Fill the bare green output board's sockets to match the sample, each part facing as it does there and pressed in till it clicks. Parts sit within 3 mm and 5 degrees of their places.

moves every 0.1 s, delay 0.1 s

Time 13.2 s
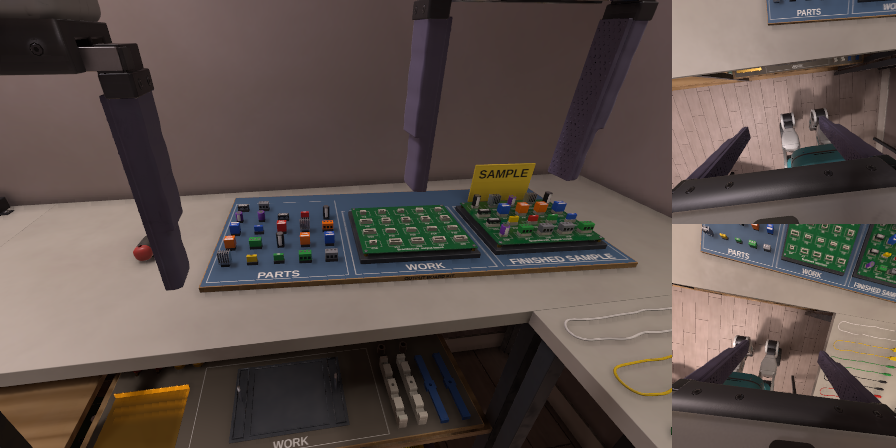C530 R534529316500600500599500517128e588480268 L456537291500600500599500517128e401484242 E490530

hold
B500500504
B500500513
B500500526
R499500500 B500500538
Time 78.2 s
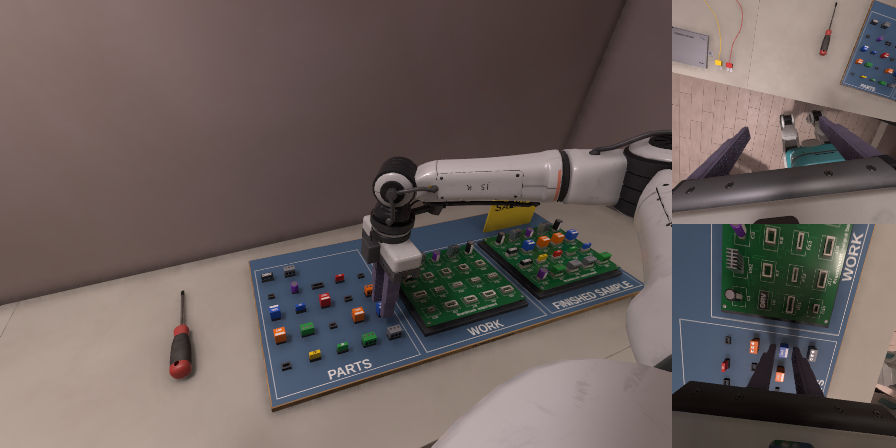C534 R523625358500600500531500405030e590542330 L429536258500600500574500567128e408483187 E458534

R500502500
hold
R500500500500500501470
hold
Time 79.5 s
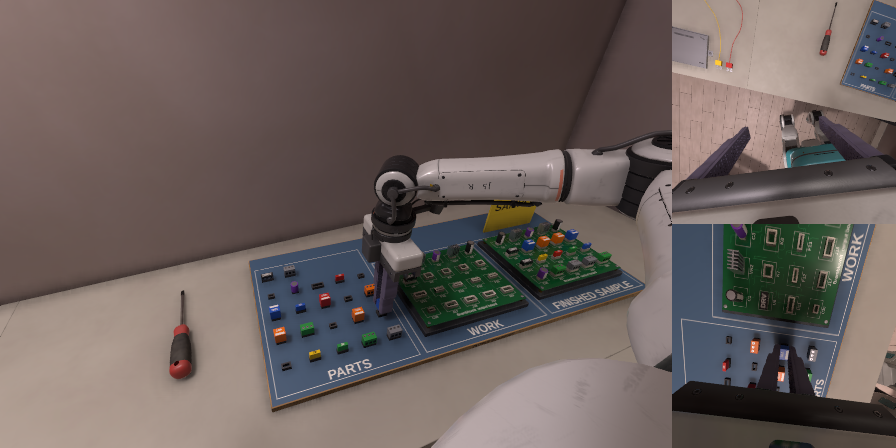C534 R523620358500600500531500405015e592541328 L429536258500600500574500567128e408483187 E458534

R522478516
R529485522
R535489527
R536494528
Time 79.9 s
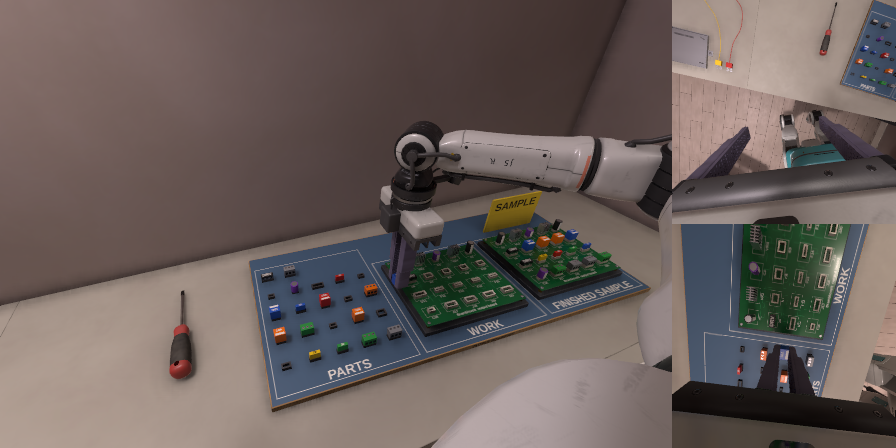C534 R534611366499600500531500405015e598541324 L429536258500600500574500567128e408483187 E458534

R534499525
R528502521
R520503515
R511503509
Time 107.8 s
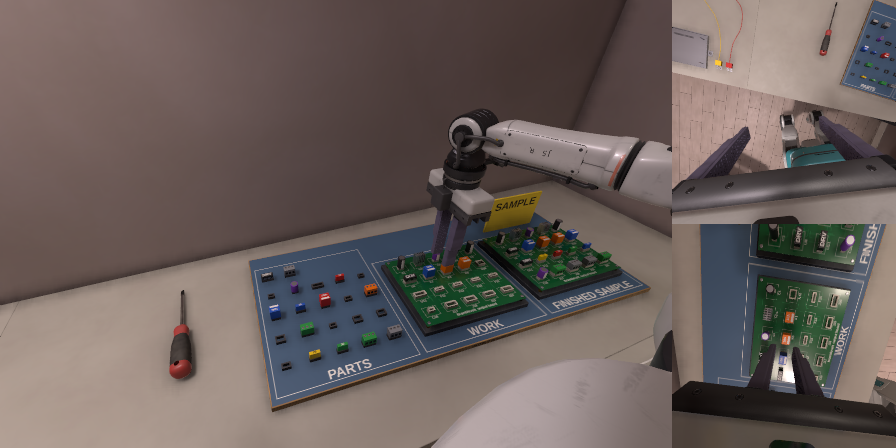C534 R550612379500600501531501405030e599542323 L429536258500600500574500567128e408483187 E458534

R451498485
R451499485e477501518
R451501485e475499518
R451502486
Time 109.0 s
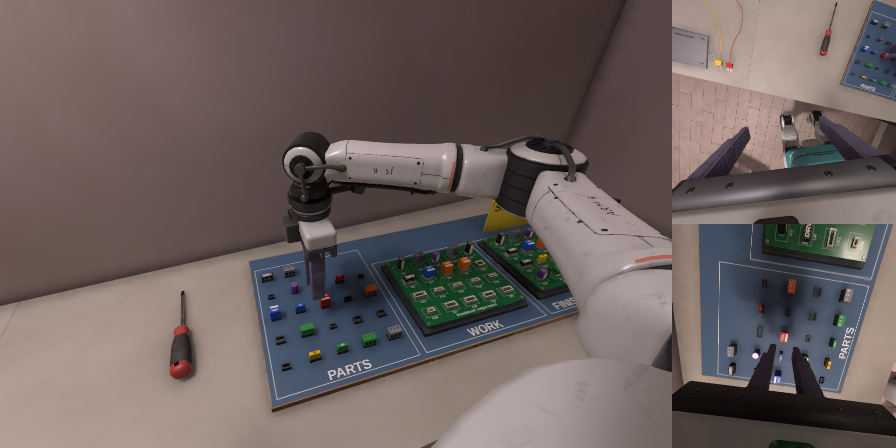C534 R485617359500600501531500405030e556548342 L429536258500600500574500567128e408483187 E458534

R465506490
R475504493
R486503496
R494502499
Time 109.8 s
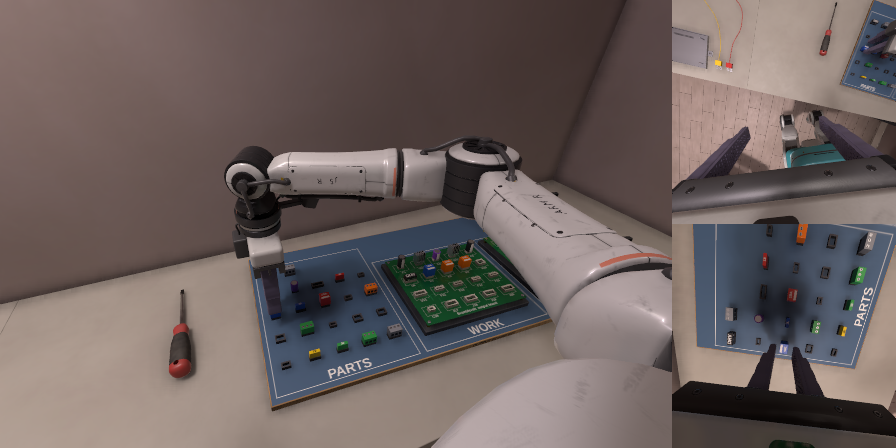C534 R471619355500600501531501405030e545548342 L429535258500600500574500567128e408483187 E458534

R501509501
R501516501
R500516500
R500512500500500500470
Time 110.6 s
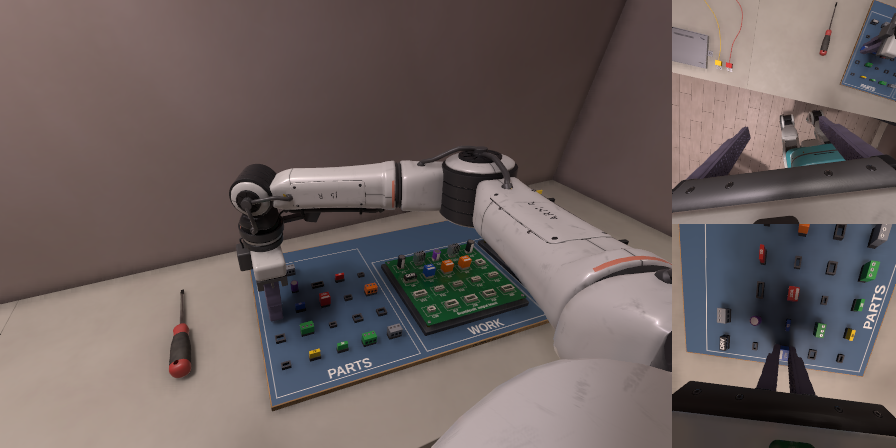C534 R471626356500600501531501405015e545550342 L429535258500600500574500567128e408483187 E458534

hold
R500498500
R500493500
R501487500499501500500
R505479502499507500500
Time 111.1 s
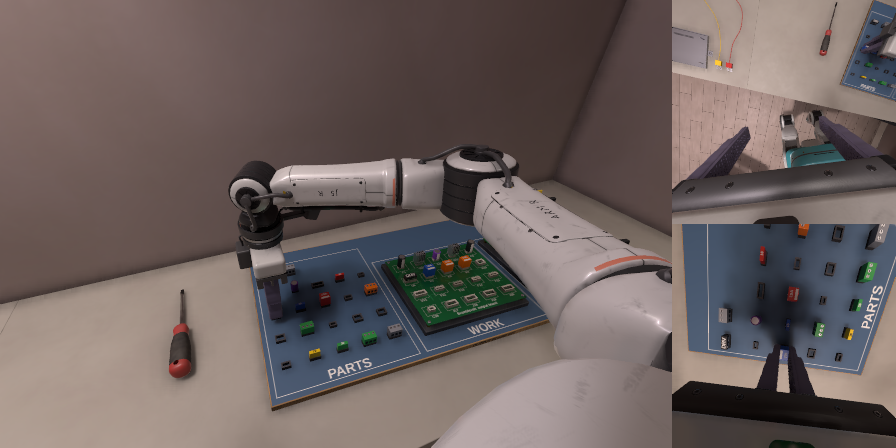C534 R471623356500600500530500405015e545549342 L429535258500600500574500567128e408483187 E458534

R511474504500514500500
R523479507500522500500
R533488509500530500500
R542493512500535500500
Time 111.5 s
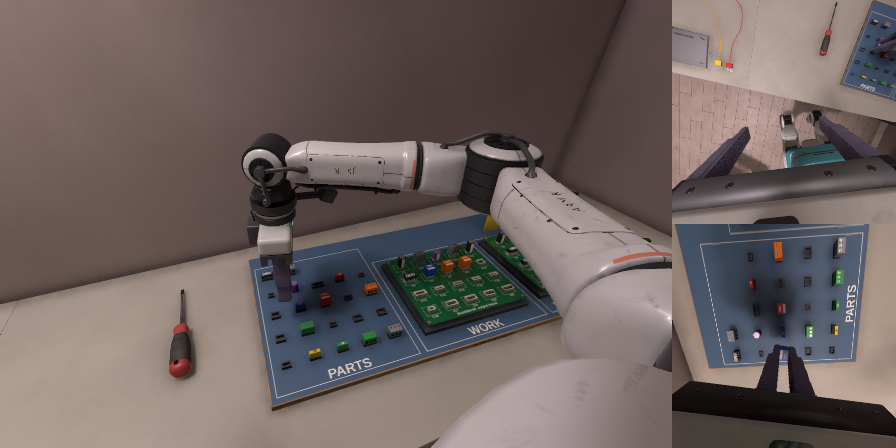C534 R481614358499600501498501400015e554546342 L429535258500600500574500567128e408483187 E458534

R547493514499538499500
R549492514499539499500
R549492515500539500500
R549493515500538500500
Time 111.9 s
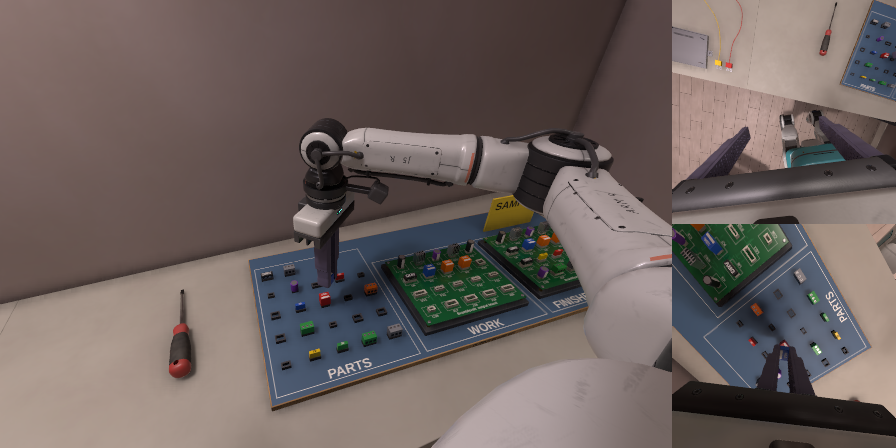C534 R502610365500600501442500418015e573545338 L429535258500600500574500567128e408483187 E458534

R549495514500538499500e535494486
R549496514500539499500e533493485
R549497514500539499500
R548497515500539500500
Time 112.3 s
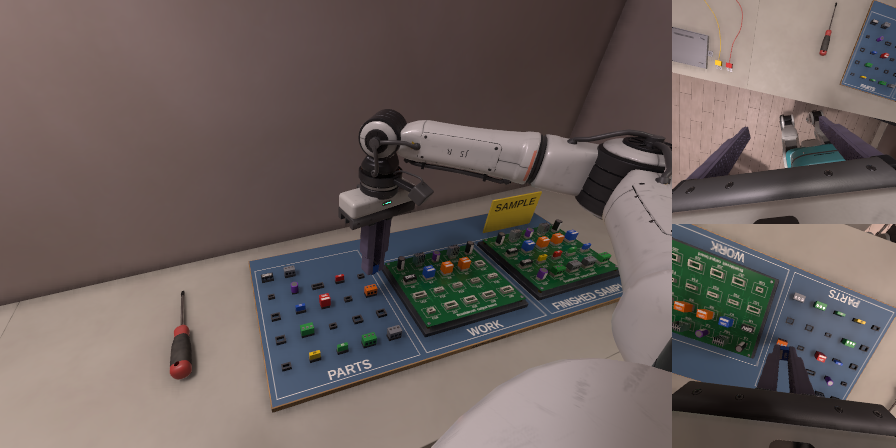C534 R524609371500600500407500465015e588543331 L429536258500600500574500567128e408483187 E458534

R548498515500539500500
R549499515500539499500
R549500514500538499500
R549501514500538500500
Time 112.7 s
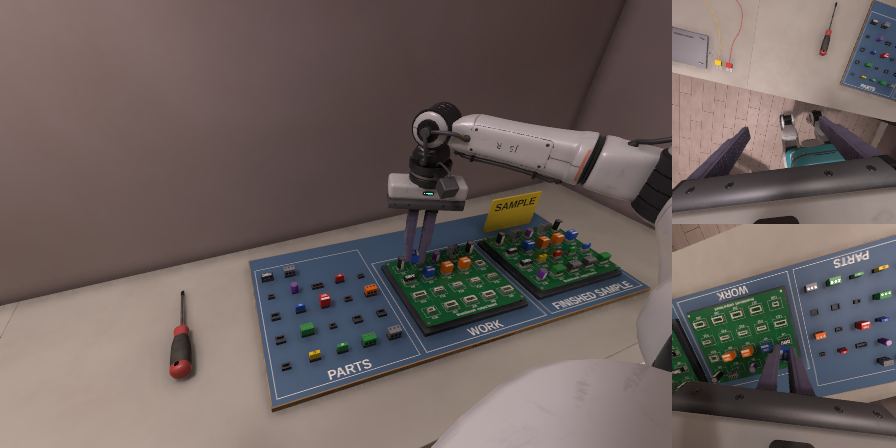C534 R545609377500600500403500523015e598542324 L429536258500600500574500567128e408483187 E458534

R549502515500539500500
R548503515500539499500
R547504515500538499500
R544504513501536499500
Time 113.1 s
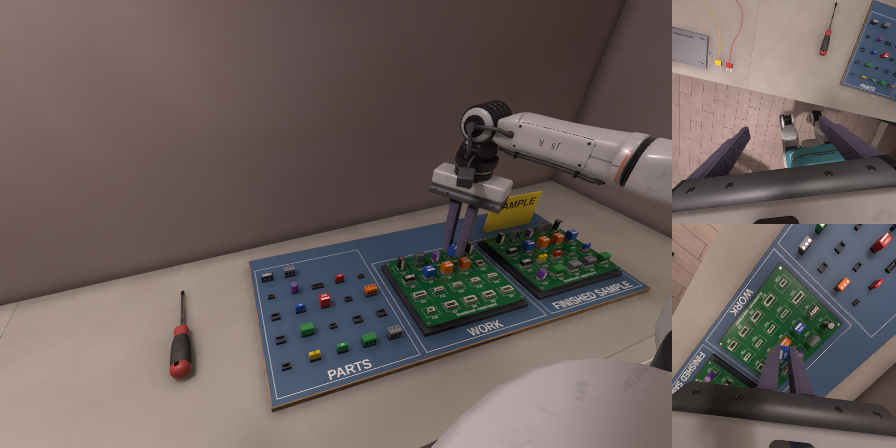C534 R569610384500600499438501579015e604542319 L429536258500600500574500567128e408483187 E458534

R540503511501533499500
R530502509500525500500
R519502507500517500500
R509501503500509499500
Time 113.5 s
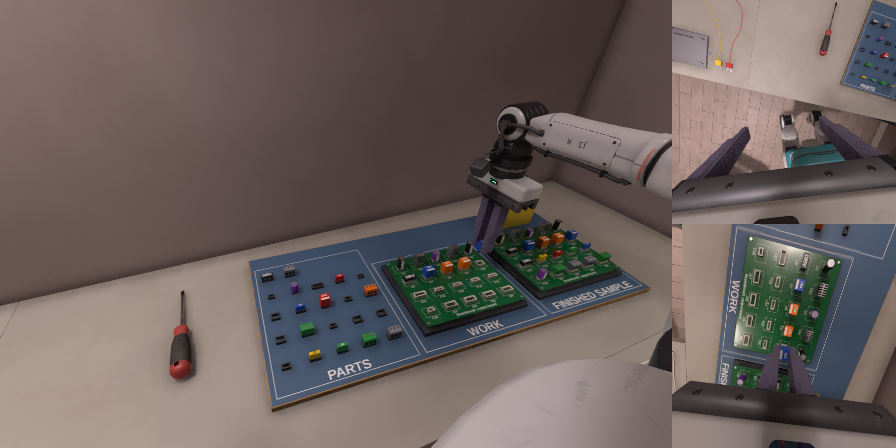C534 R580611388500600499467501594015e605541317 L429536258500600500574500567128e408483187 E458534

R503500501
R500500500
hold
R500502500
R500510500
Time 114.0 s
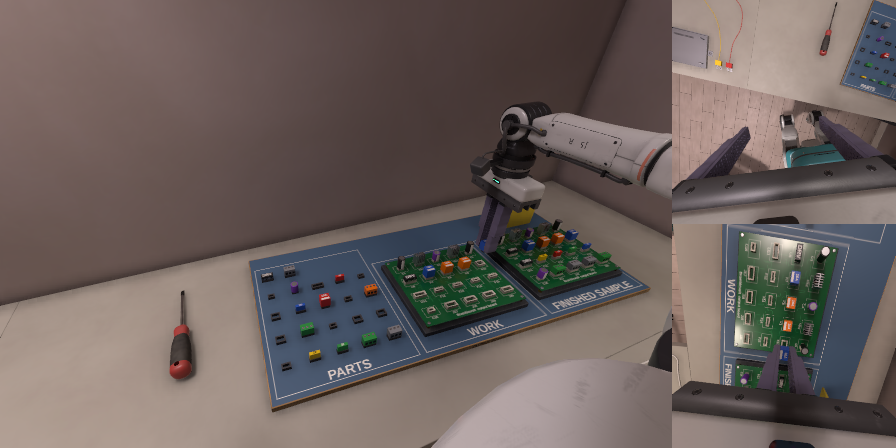C534 R581611388500600499469501595015e605541317 L429536258500600500574500567128e408483187 E458534

R500518499
R499518500501500500500
R500513500
R500510500
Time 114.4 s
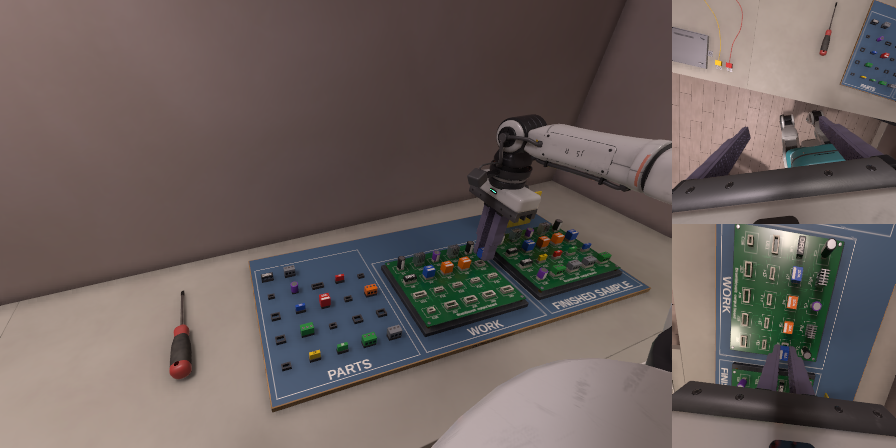C534 R581618388501600500469500595015e605541317 L429536258500600500574500567128e408483187 E458534

R500509500
R500512499
R500517499
R499521499
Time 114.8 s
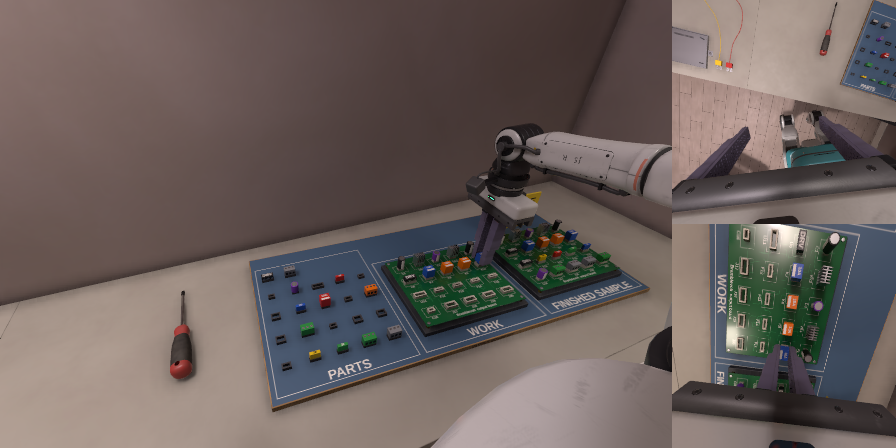C534 R581621389500600501469499595015e605542318 L429536258500600500574500567128e408483188 E458534

R498522499
R497523498
R495523497
R501504503499500500500
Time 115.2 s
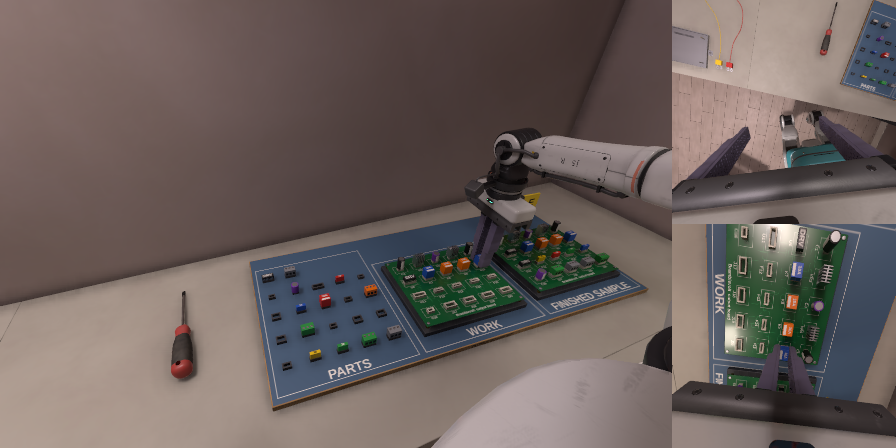C534 R581621389500600502470498595015e605542319 L429537258500600500574500567128e408483188 E458534

hold
hold
hold
hold
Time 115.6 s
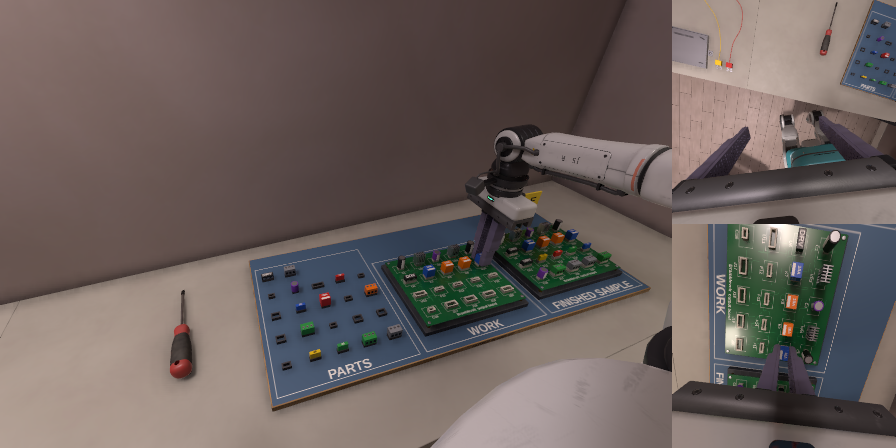C534 R581621388500600500470500595015e605542318 L429536258500600500574500567128e408483188 E458534

R500503502
hold
R500501501
hold
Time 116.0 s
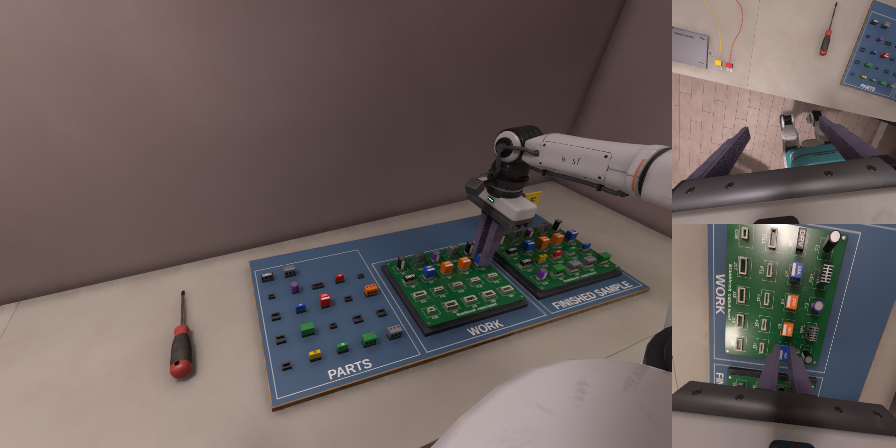C534 R581621388500600500470500595015e605542318 L429536258500600500574500567128e408483187 E458534

R500500501
R501499500
R501498500
R501498500500499501500
hold
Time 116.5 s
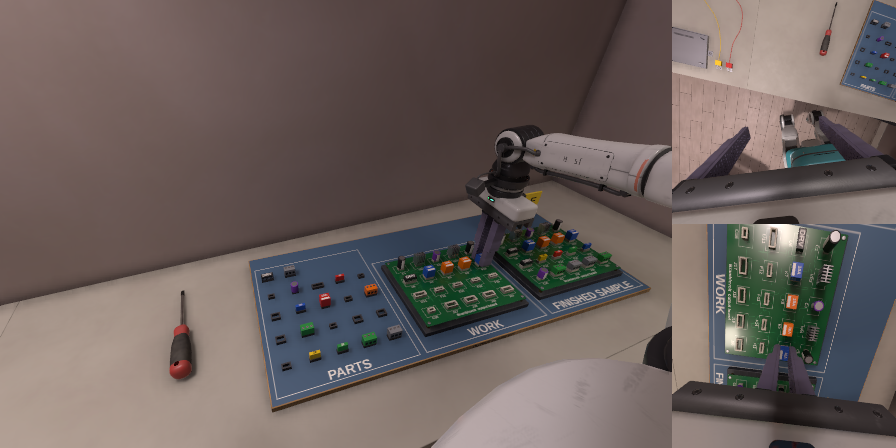C534 R581621388500600500470500595015e605541317 L429536258500600500574500567128e408483187 E458534

hold
R501498500500500499515
hold
hold
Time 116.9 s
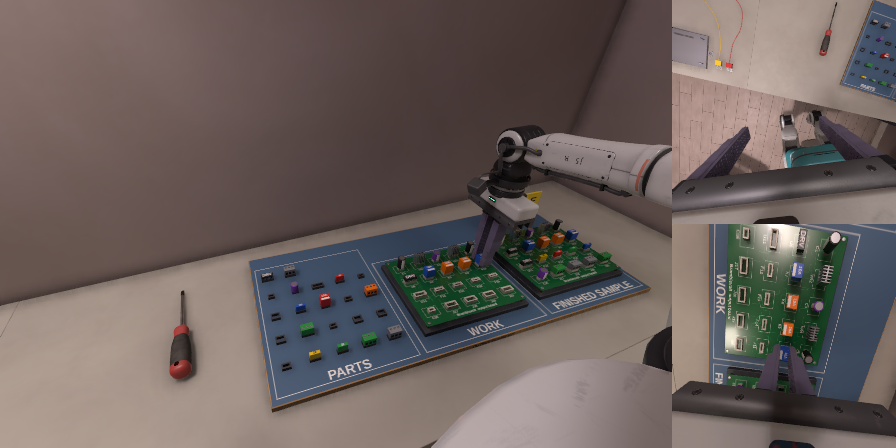C534 R581621388499600500469500595015e605541317 L429536258500600500574500567128e408483187 E458534

hold
hold
hold
R499499500500500500500
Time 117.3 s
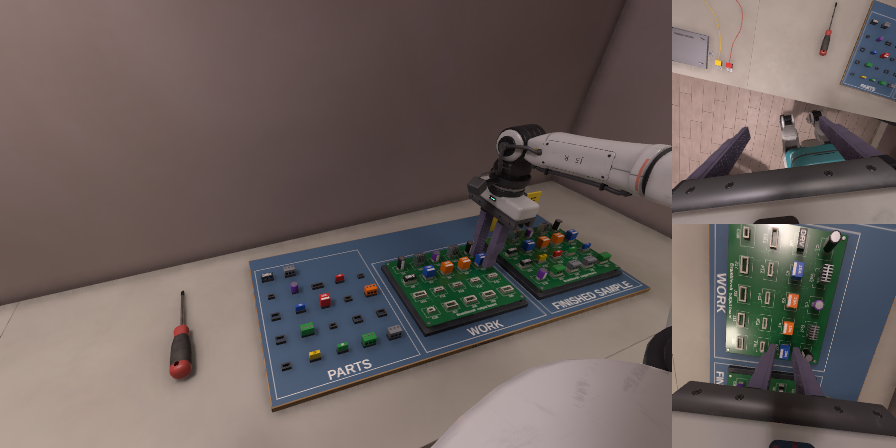C534 R581620388500600501469499595030e605541317 L429536258500600500574500567128e408483187 E458534

R499492500
R499485500
R494485500
R486488499
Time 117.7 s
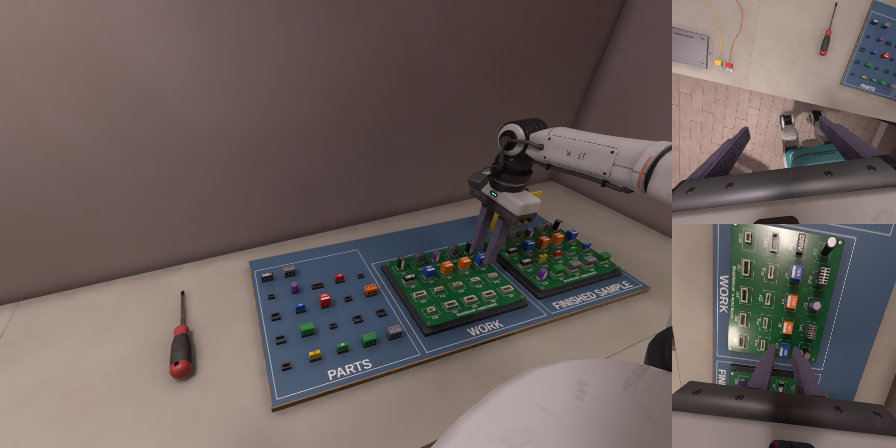C534 R581616388500600501469499595030e605541317 L429536258500600500574500567128e408483187 E458534

R474493498
R463496498
R455497498
R449497497
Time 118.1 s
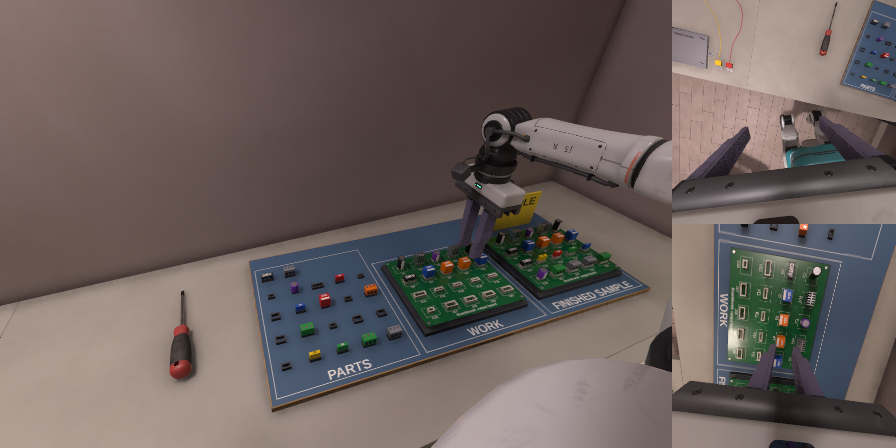C534 R568613387500600501469499595030e601542321 L429536258500600500574500567128e408483187 E458534

R447497497
R448497497
R447498497
R447499497e473502518
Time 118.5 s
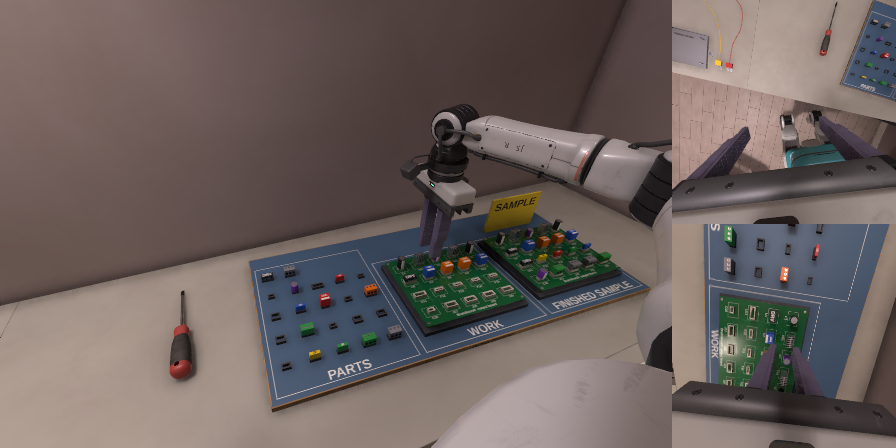C534 R545612386500600501469499595030e591545329 L429536258500600500574500567128e408483187 E458534

R447500497
R447501498
R448503497
R448503497
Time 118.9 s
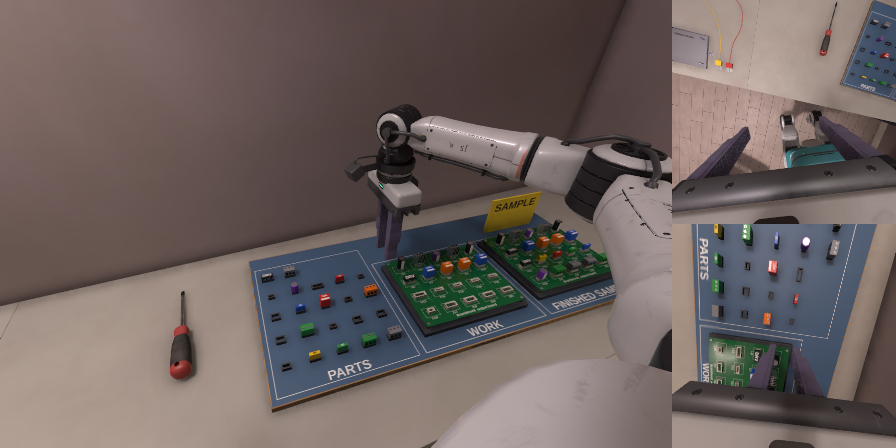C534 R521612385500600500469500595030e576547337 L429537258500600500574500567128e408483187 E458534

R448504497
R447506497
R447507497
R448507497
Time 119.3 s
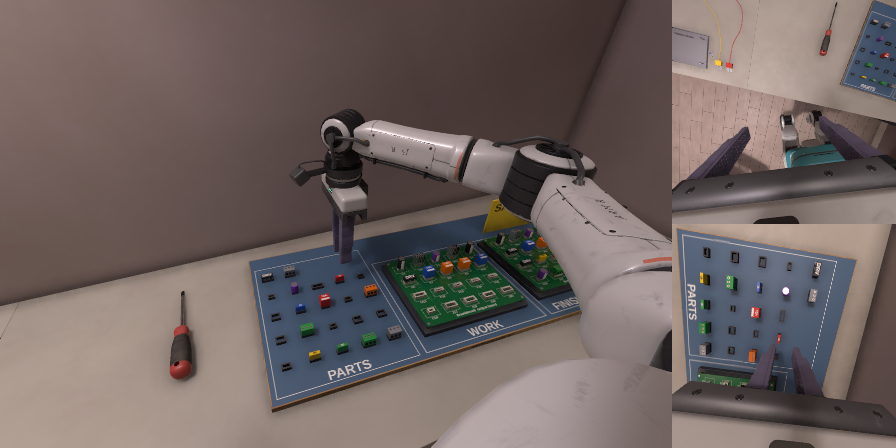C534 R498614383500600500469500595030e557549341 L429537258500600500574500567128e408483187 E458534

R448508498
R449508497
R452508497
R458507498
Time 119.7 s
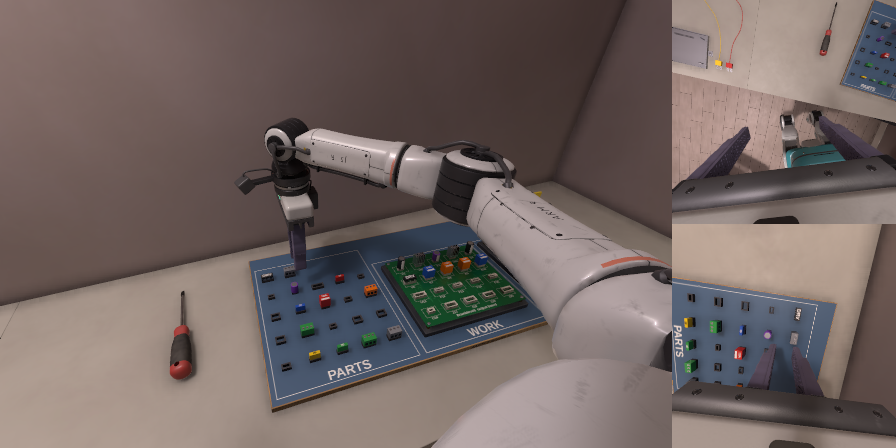C534 R473618382500600500469500595030e535550341 L429537258500600500574500567128e408483187 E458534

R469505499
R480503499
R491502500
hold
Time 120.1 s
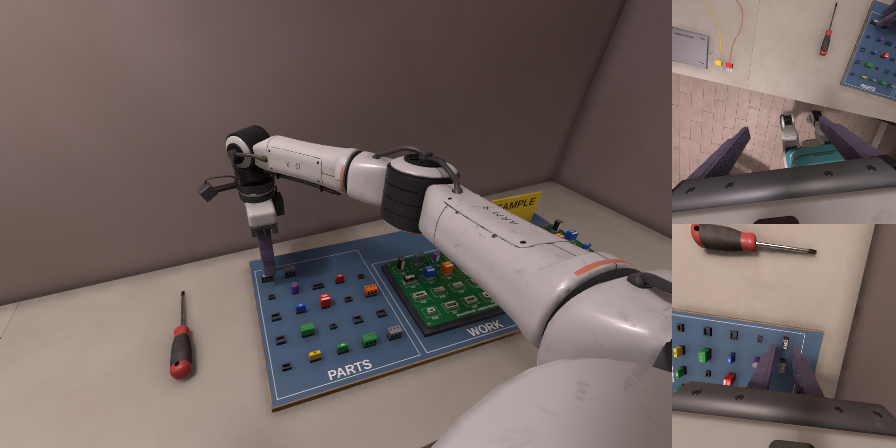C534 R463620382500600500469500595030e524551338 L429537258500600500574500567128e408483187 E458534

hold
R500500500
hold
R500502500
